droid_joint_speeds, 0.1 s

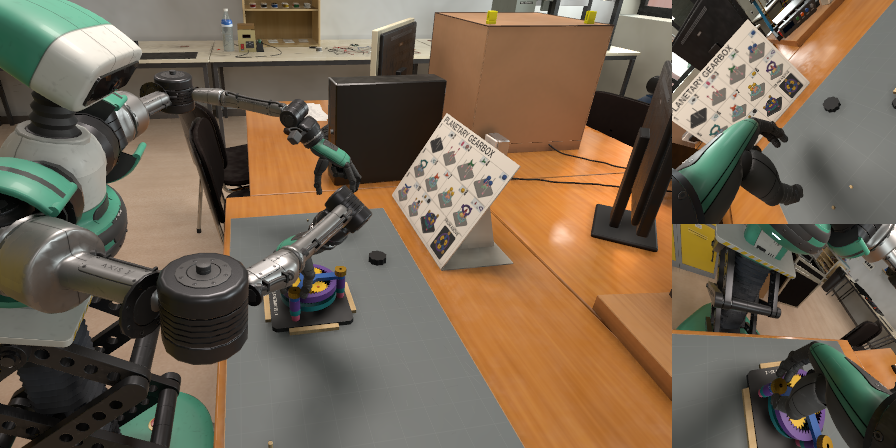R joints 100 35 -92 90 124 -84 -89, 456 -58 828, 0 0 -100, -77 64 0, 25, tips 15 27 125, 23 66 126, 6 66 125, -10 40 66, -21 39 60. L joints 115 70 -104 102 81 -50 20, 596 297 862, 1 0 -100, -96 28 -1, 67, tips 15 -6 124, 24 -88 125, 6 -87 125, -10 -40 66, -21 -39 60. Torso joints 157. Base. Camera 401 -784 1377, 16 86 -49, 98 -17 2

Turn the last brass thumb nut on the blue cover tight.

[0.03, -0.06, -0.04, -0.06, 0.03, -0.13, -0.24, 0.75, 0.000, 0.000, 0.000, 0.000, 0.000, 0.000, 0.000, 0.000, 0.000, 0.000, 0.000, 0.000, 0.000, 0.000, 0.000, 0.01, 0.00, 0.00, 0.02, -0.02, -0.01, 0.02, 0.31, 0.000, 0.000, 0.000, 0.000, 0.000, 0.000, 0.000, 0.000, 0.000, 0.000, 0.000, 0.000, 0.000, 0.000, 0.000, 0.000, 0.000, 0.000, 0.00]
